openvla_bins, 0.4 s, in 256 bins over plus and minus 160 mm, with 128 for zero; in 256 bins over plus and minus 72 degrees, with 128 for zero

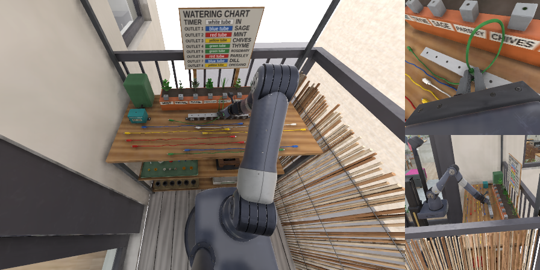R 114 -148 894, -47 -1 88, 75 -54 39, 11. Base. Camera 697, 0 -58 -81

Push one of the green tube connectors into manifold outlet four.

128 129 129 128 128 128 0 128 128 128
